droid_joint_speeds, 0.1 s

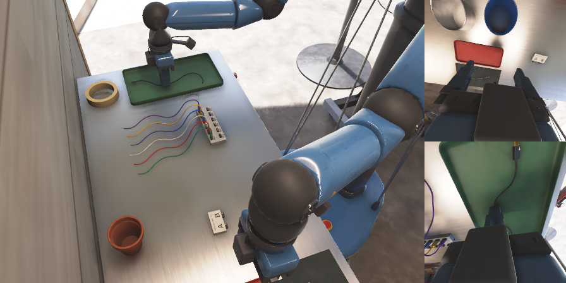R joints 8 22 75 0 -98 -3, 569 -281 21, 0 0 -100, -8 -100 0, 1. L joints 18 38 74 0 -108 -25, 628 398 161, 6 2 -100, -11 -99 -3, 92. Torso joints 745. Camera 778 559 729, -26 -59 -76, -91 41 0

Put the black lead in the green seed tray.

[0.00, 0.01, -0.02, 0.00, 0.01, 0.00, 1.00, 0.00, 0.01, -0.02, 0.00, 0.01, 0.00, 0.02, 0.000]
